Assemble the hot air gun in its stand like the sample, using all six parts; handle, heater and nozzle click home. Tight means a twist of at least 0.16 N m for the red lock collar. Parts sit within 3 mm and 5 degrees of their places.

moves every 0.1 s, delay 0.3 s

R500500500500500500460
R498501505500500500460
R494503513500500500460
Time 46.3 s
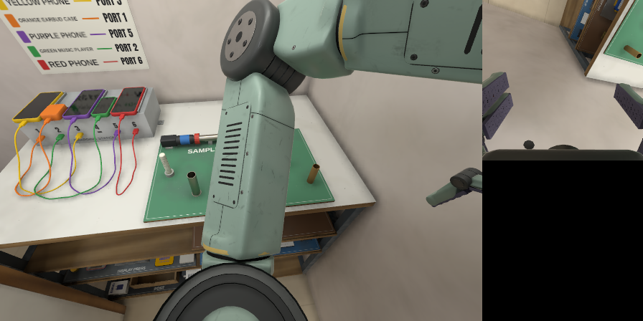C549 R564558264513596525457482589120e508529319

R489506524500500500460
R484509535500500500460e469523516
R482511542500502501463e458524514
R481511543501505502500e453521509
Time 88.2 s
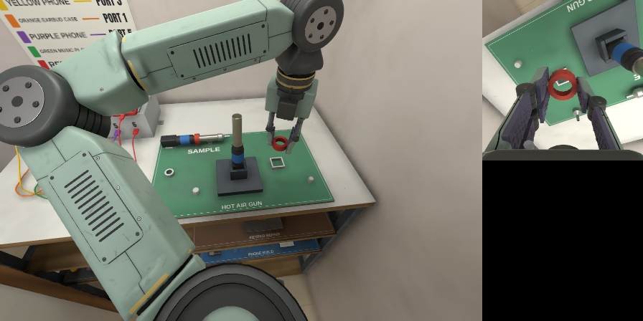C549 R523580335501600509404498529034e439541303

R469471503503482497500
R464477502503482498500
R463484502502483498500
R472495502502488498500
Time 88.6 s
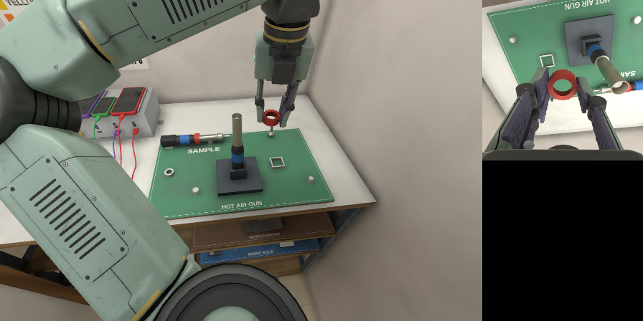C549 R515562336500599513400500501034e437533293

R481503502501493499500
R491504501
hold
hold
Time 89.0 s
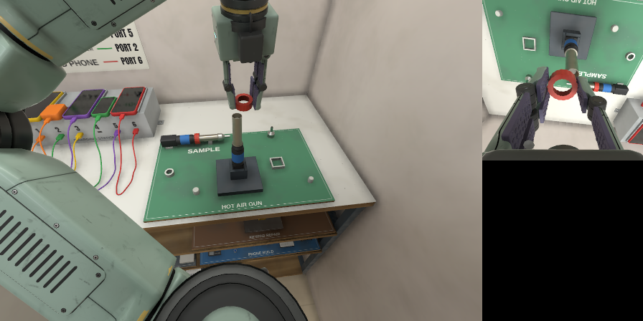C549 R500556337501599517403505478034e430533283

R500507500
R500514500
R500517500
R500515500
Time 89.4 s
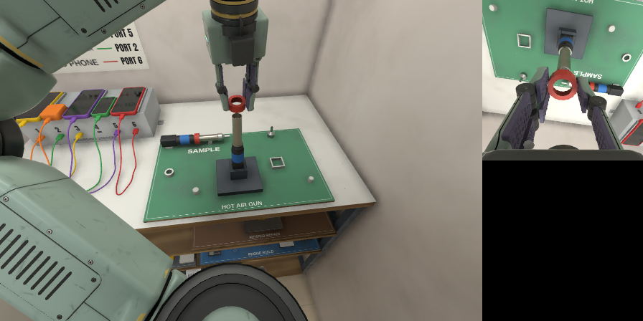C549 R498556338500598517403505475034e429533282

R500511500
R500507501
R500503503
R500501504
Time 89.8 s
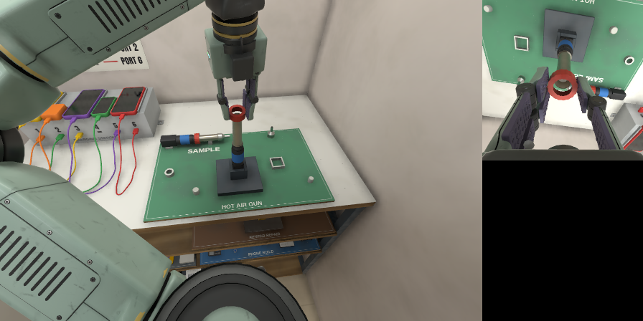C549 R498563338500598517403505475034e427536281

R500501503497500500500
R500502502494500500500
R500504501493500500500
R500504500493500500500
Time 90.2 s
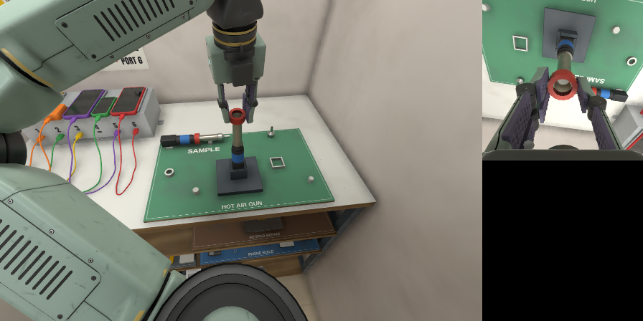C549 R498565338501599517403505476034e427537282

R500503499495500501500
hold
hold
hold
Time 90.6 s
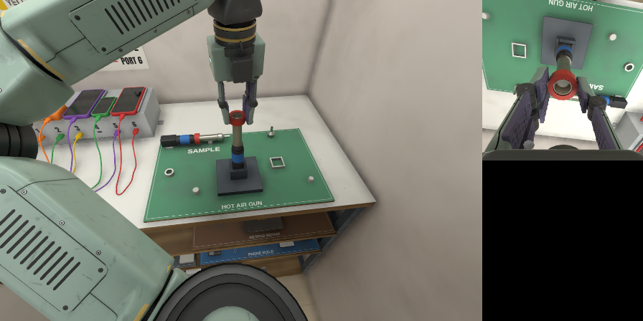C549 R498566339500600507403502475034e429536285

R500507501497500500500e500505506
R500514501494498499500
R500521501495492499500
R500524500499485500500
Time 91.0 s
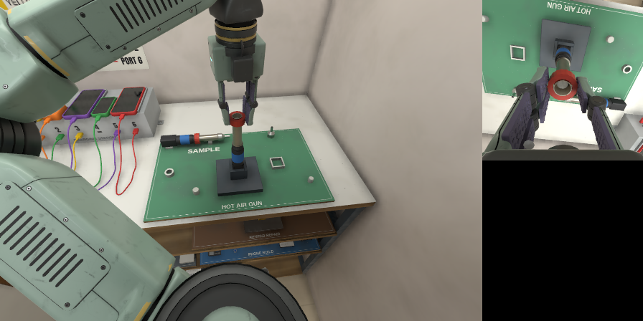C549 R498566338500600506403501475034e429536285

R500524499501481500500
R500522499500480500500e496502495
R499517500500480500500e495510502
R500511501500481500500e496510504
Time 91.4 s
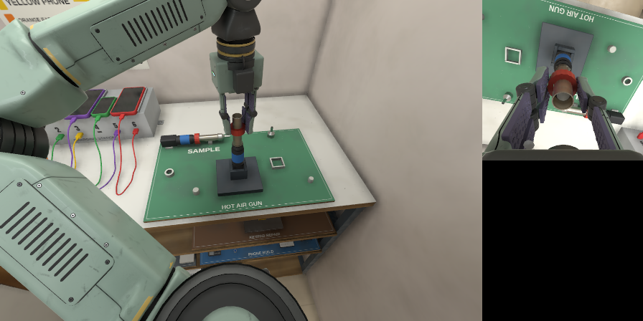C549 R498574339500600500407500464034e429538287

R500506500500481500500e499501499
R500504500500482500500
R500504500500489500500
R500504500500496500500
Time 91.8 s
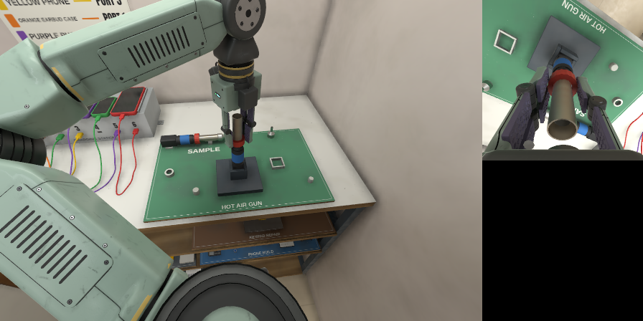C549 R498582339500600500421500439034e427541286

hold
hold
R500501501500522500500
R500501501500544500500
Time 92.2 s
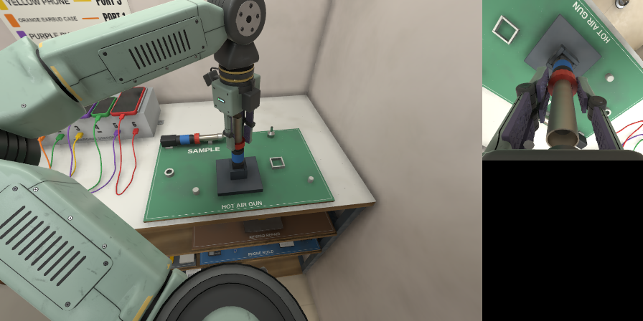C549 R498583338500600500433500426034e427539285

R500501501500552500500
R500501501500554500500e498519512
R500501501500553500500e499512508
R500501501500554500500e500503502
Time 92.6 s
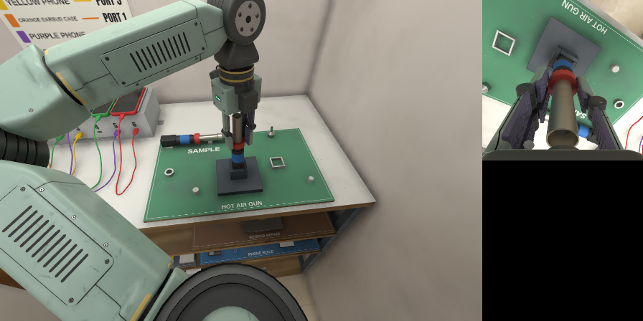C549 R498583338500600500414500449034e427543288

R500501501500554500500e500502502
R500501501500554500500e500501501
R500501501500554500500e500500500
R500501501500553500500e500503502
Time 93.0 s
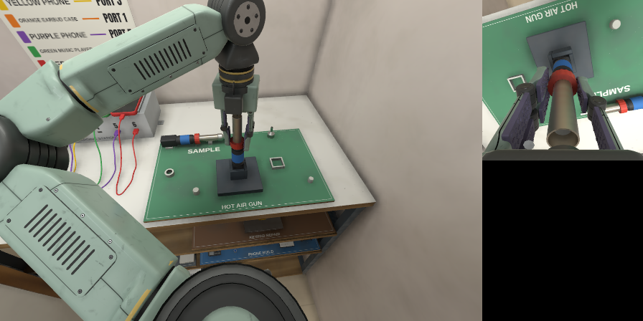C549 R498583338500600500403500525034e426549291

R500501501500553500500e500500500
R500501501500552500500e501495497
R500501501500552500500e501499500
R501501501500553500500e500499500
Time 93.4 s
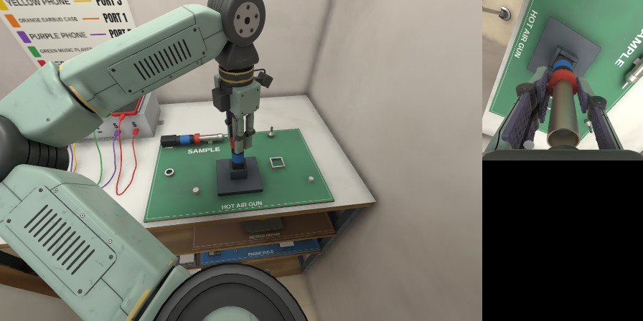C549 R498583338500600500450500587034e426550292

R501501501500554500500e500502502
R501501501500554500500e500501501
R500501501500553500500e500500500
R500501501500553500500e500502501
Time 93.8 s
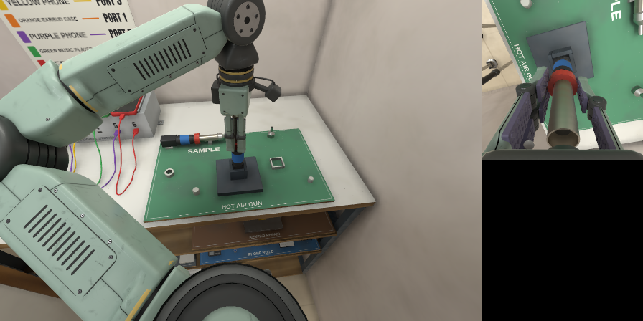C549 R498583338500600500524500597034e426549291

R501501501500553500500e500500500
R501501501500552500500e500501501
R501501500500553500500e500501501
R500501500500554500500e500500500
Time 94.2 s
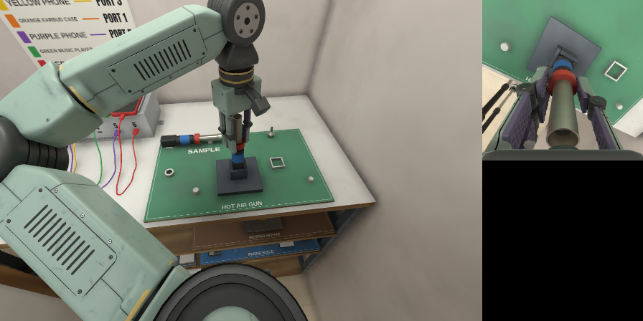C549 R498583339500600500587500550034e426550292

R500501500500553500500e500503502
R500501500500549500512
R500501500500531500500
R501500500500512500500
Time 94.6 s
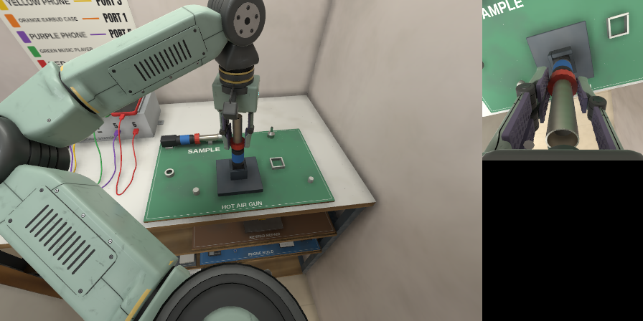C549 R498584338500600500597500475034e426550292

R501499500
hold
hold
R499500500500496500500
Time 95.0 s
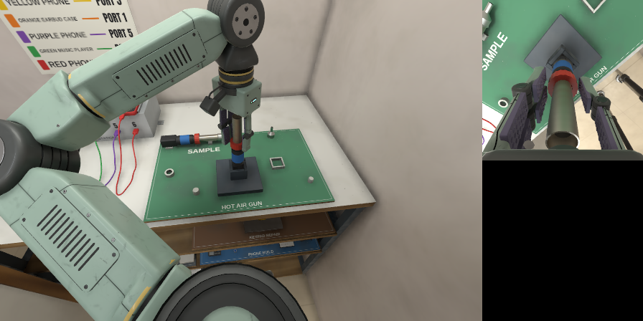C549 R498584338500600500575500433044e426554294

R499500500500478500500e500487491
R500500500500457500500
R500500500500447500500
R500500501500447500500e503472483
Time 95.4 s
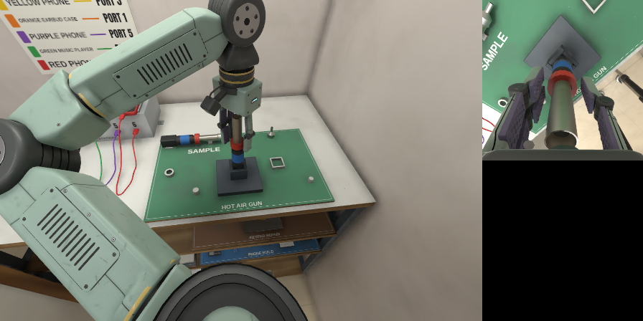C549 R498584338500600500576500435046e426554294

R500500500500445500500e503480488
R500499500501445500500e501492494
R500500500501445500500e499500498
R500500500500446500500e499500499
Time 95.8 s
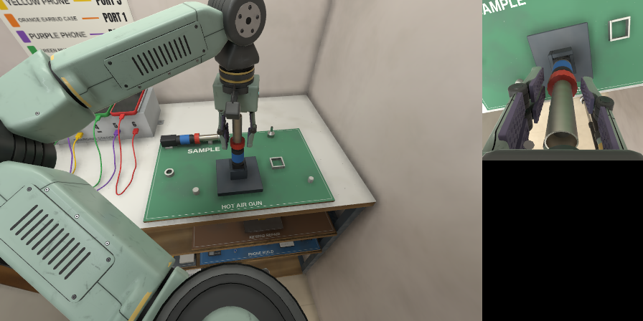C549 R498584339500600500600500499046e427543287

R500500500500446499500e500499499
R500500501500445500500e499500500
R500500500500445500500e499504502
R500500500500446500500e500500499
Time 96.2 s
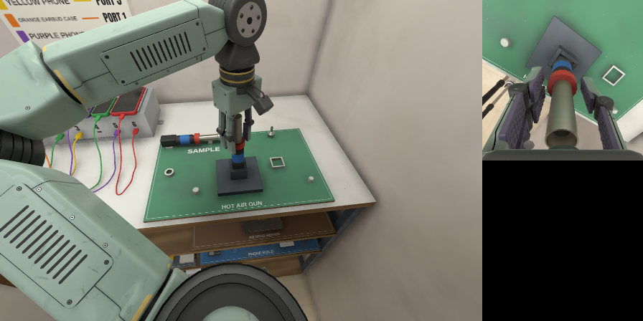C549 R498583338500600500569500572046e427540286

R500500500500445500500e500499499
R500500500500446500500e499502501
R500500500500447500500e500499499
R499500500500446500500e500498498
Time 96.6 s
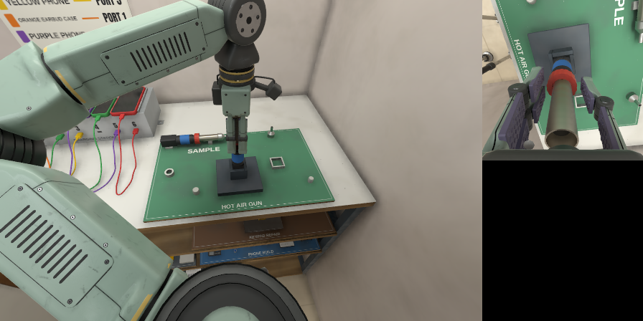C549 R498583339500600500495500600046e427540286

R500500500500445500500e499502501
R500500500500447500500e499505503
R500500500500446500500e500499499
R500500500500446500500e500498499
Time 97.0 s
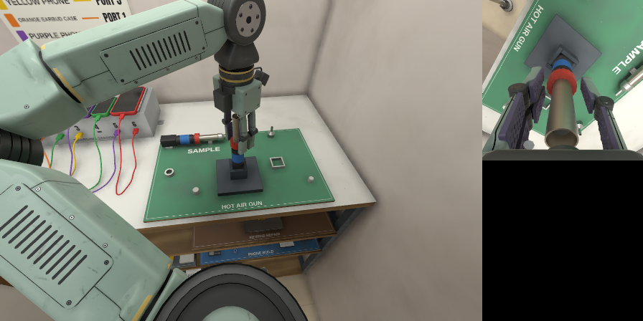C549 R498583339500600500424500565046e427540286

R500500499500444501500e500501501
R500500500500445500500e501498499
R500500500500446500500e500499499
R500500500500445500500e499502501
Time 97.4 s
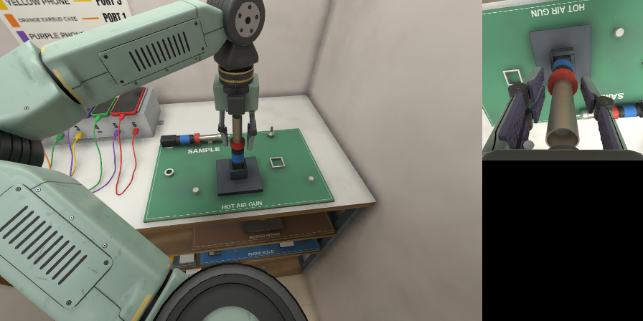C549 R498584339500600500400500491046e427541286

R500501500500446500500e500502501
R500500500500445500500e500500500
R500499500500444500500e502490494
R500500500500448500481
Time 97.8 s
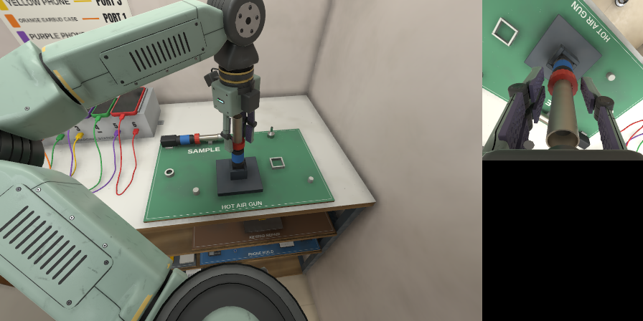C549 R498584339500600500438500422046e427541286

R500500500500465500500e504487491
R500500500500484500500e500500500
hold
hold
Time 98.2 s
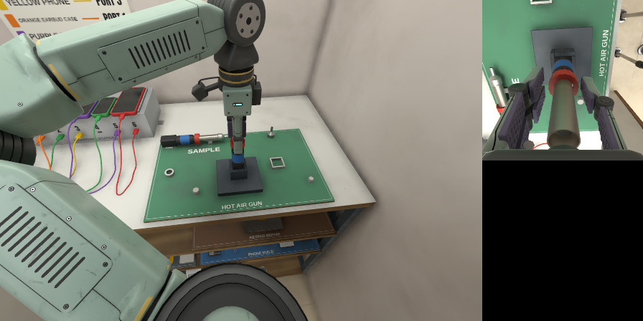C549 R498584339500600500514500401046e428536283

hold
hold
R500500501500500500491
hold
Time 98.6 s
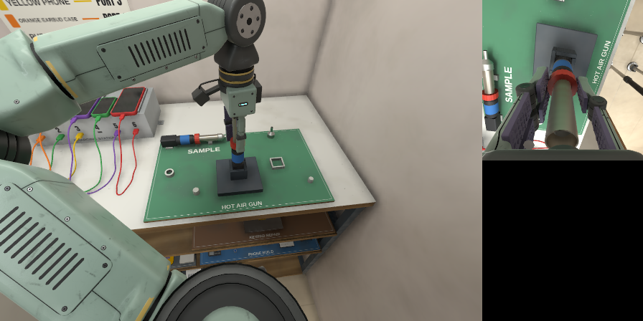C549 R498584338500600500528500404034e428536283

hold
R500500501501523500500
R500500501500545500500
R500500501500554500500e494531519
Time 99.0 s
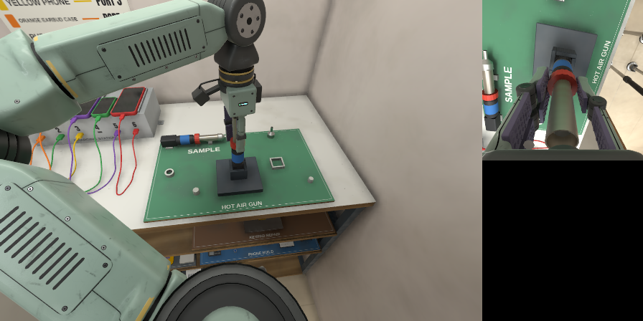C549 R498584338500600500528500404034e428536283

R500500501500556500500
R500500501500555500500e498519512
R500500501500555500500e499507504
R500500501500556500500e500501501
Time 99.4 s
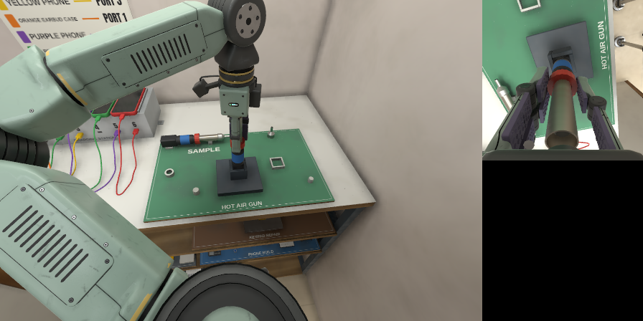C549 R498584338500600500476500403034e426544288

R500500501500556500500e500499499
R500500501500555500500e500503502
R500500501500554500500e500501501
R500500501500554500500e500496498
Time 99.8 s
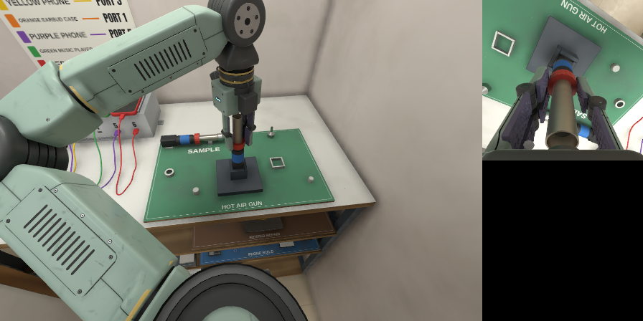C549 R498584338500600500413500451034e426549291

R500500501500556500500e500500500
R500500501500555500500e501499500
R500500501500555500500e501502502
R500500501500554500500e501501502
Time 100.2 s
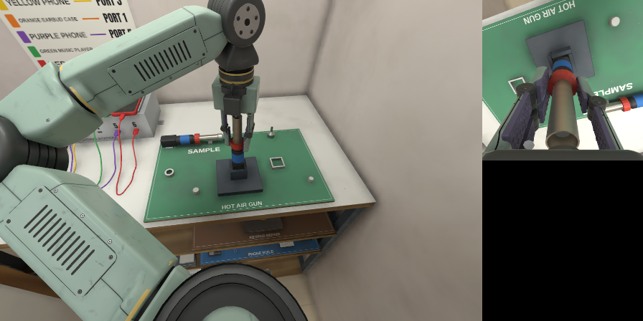C549 R498584339500600500404500529034e426549291

R500500501500555500500e501496499
R500500500500556500500e501498500
R500500501500555500500e501501501
R500500501500555500500e501500501
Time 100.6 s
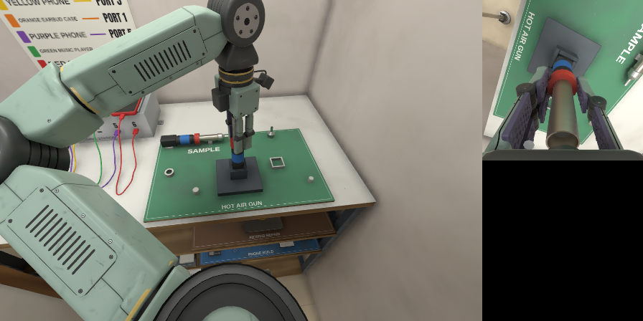C549 R498584339500600500455500590034e426550292

R500500500500555500500e500499500
R500500500500555500500e501498500
R500500501500555500500e501497499
R500500501500556500500e501502502
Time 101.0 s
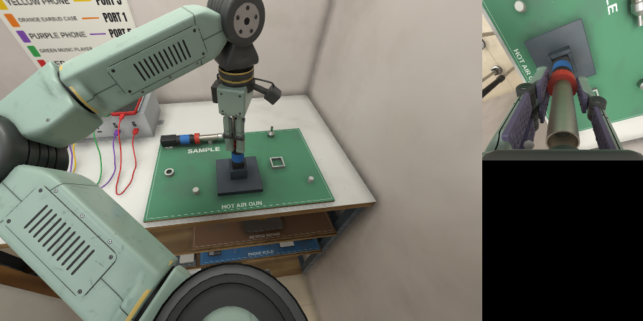C549 R498584339500600500535500594034e426549291

R500500501500554500500e500501501
R500500501500554500500e501497499
R500500501501554500500e500501501
R500500501501555500500e500509506
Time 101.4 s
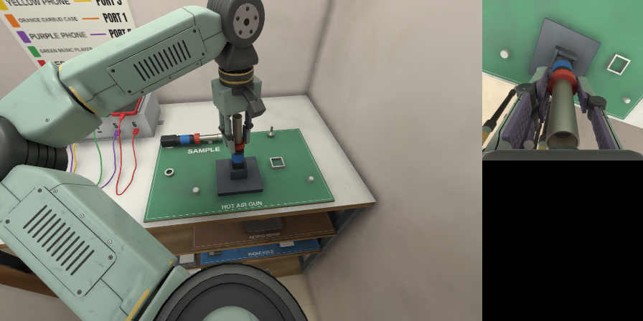C549 R498584339500600500592500538034e426550291

R500500501501551500512e500505503
R500500501501532500500
R500500500500512500500
R500500499500502500500
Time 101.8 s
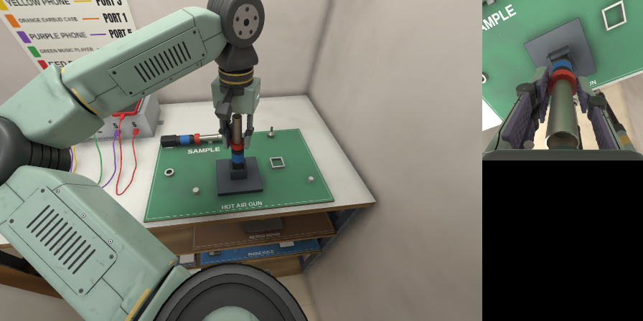C549 R498584338500600500591500460034e426551292

R500500499500496500500
R500500500500477500500e501486492
R500500500500457500500
R500500500500448500500
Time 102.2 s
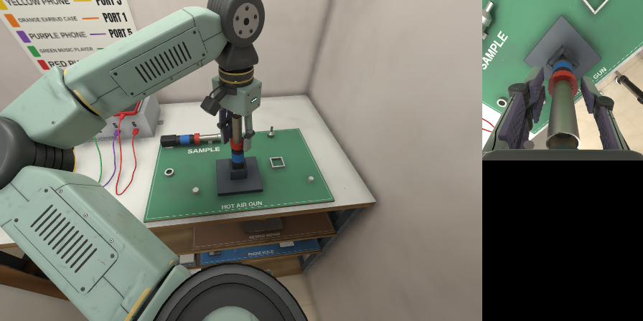C549 R498584339500600500576500435046e426552293

R500500500500446500500e503481488
R500500501500445500500e503487492
R500500500500446500500e501496498
R500500500500446500500e499502501
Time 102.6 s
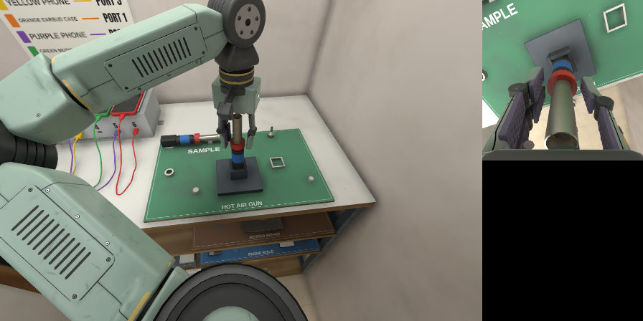C549 R498584338500600500598500482046e426544288

R500500500501445500500e500499499
R500500500501446500500e500499499
R500499500500446500500e499502501
R500500500500447500500e501498499
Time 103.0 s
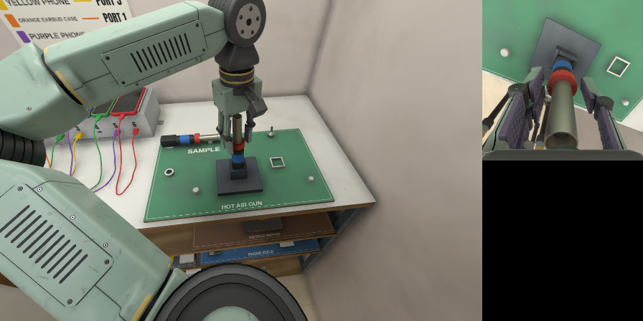C549 R498584339500600500581500559046e427541286

R500500500500445500500e500499499
R500500500500446500500e499502501
R500500500500446500500e499502501
R499500500500446500500e499501500
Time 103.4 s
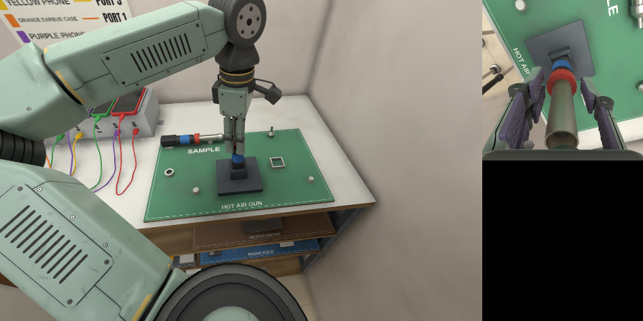C549 R498584339500600500513500599046e427540286

R499500500500446500500e499500499
R500500500500446500500e500499499
R500500500500445500500e500500500
R500500500500445500500e500500500
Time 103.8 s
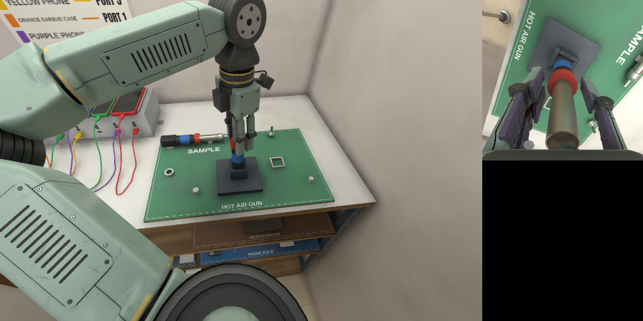C549 R498584338500600500437500578046e427541286

R500500500500446500500e500499499
R500500500500446500500e500500500
R500500500500445500500e499504502
R500500500500446500500e500500500
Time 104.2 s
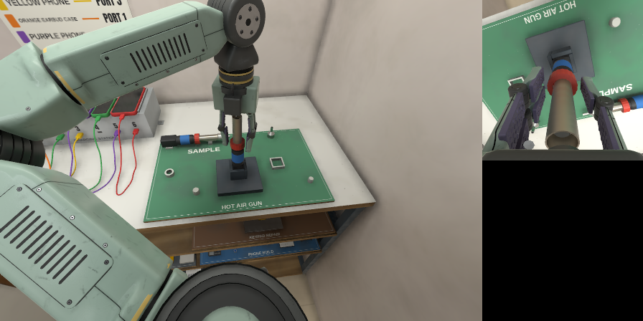C549 R498584339500600500400500508046e427541286

R500500500500445500500e501498499
R500500500500445500500e500501501
R500500500500445500500e501496497
R500500500500445500500e502495497
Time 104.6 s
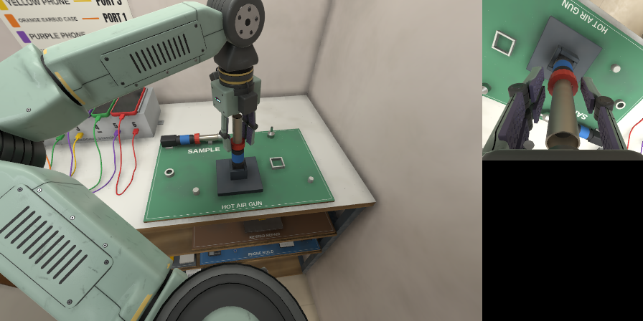C549 R498584339500600500425500434046e427541286

R500500500500449500482e502492495
R501500500500465500500
R500500499500484500500
R500500500500495500500
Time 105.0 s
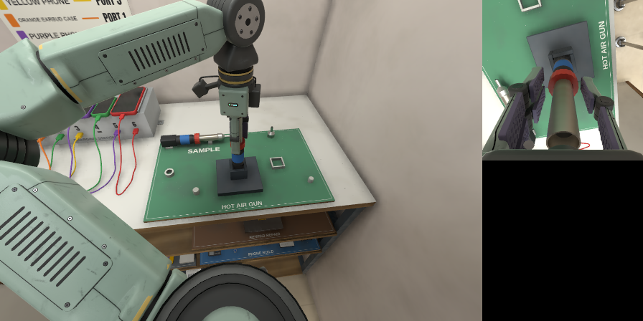C549 R498584339500600500496500400046e427539285

hold
hold
hold
R500500501500500500490
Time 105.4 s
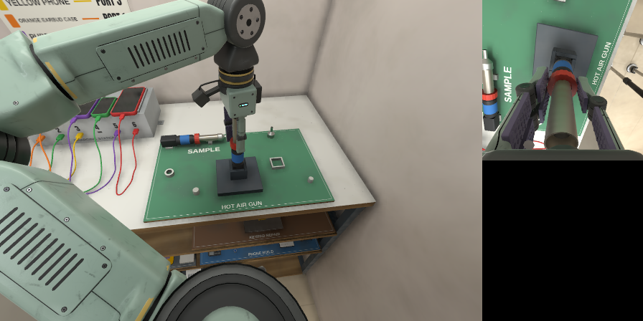C549 R498584338500600500529500404034e428536283

hold
hold
R500500501500523500500
R500500501500545500500e494526516
R500500501500555500500
